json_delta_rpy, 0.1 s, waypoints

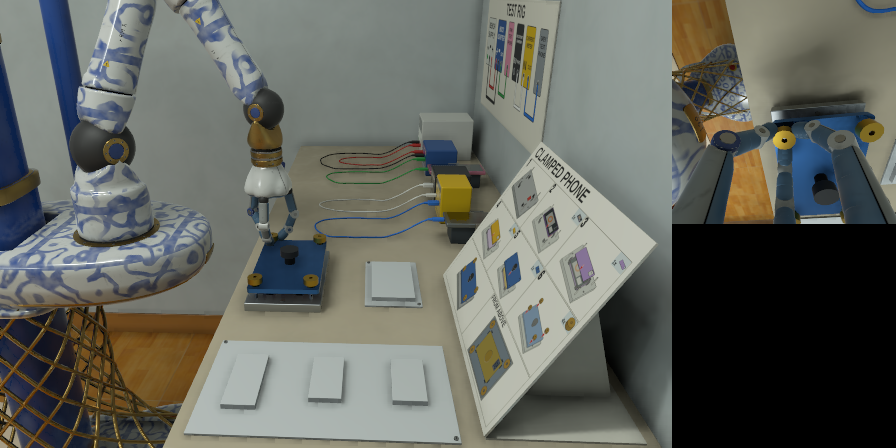R 358 27 57, 0 0 -100, 81 -59 0, 20, tips 0 -17 147, 16 9 146, -15 10 147. Base. Camera 532 -991 505, -4 92 -38, 100 4 -1

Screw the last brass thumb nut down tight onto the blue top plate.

{"arm": {"position": {"x": 0.0, "y": 0.6, "z": 0.2}, "rotation": {"roll": 0.4, "pitch": -0.3, "yaw": -29.2}, "grip": 0.04, "thumb": {"thumb_x": 0.0, "thumb_y": 9.4, "thumb_z": -4.0}, "index": {"index_x": -11.2, "index_y": -6.7, "index_z": -5.5}, "middle": {"middle_x": 9.5, "middle_y": -8.9, "middle_z": -5.2}}, "base": {"forward": -0.2, "left": 0.0, "turn_left": 0.0}}
